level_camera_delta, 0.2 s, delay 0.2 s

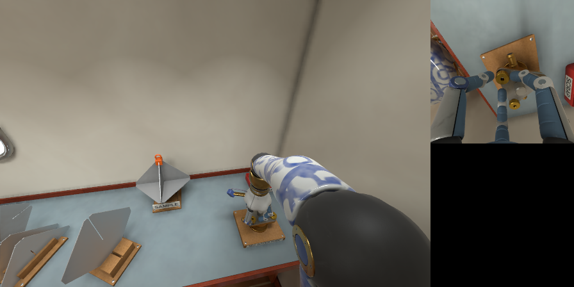R 143 557 366, 1 100 1, 65 -1 76, 33, tips 0 -25 146, 21 12 146, -22 12 147. Base. Camera 669, 0 54 84, 100 0 0

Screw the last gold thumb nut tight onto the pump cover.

R500500500498402500499t500500500i500500500m499500500
